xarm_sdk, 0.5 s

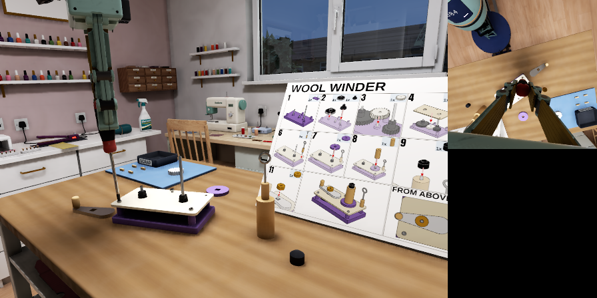R 571 171 220, -1 0 -100, 54 84 0, 31. Base. Camera 208 -296 270, 84 49 -22, 50 -87 -4
arm.set_servo_cartesian([571.5, 171.3, 220.1, -179.9, -0.3, 147.3])
arm.set_gripper_position(148)
base.move(0.0, 0.0, 0.0)

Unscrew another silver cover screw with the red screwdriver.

arm.set_servo_cartesian([573.4, 173.3, 220.0, -179.8, 0.0, 100.4])
arm.set_gripper_position(1)
base.move(-0.1, 0.1, 0.0)
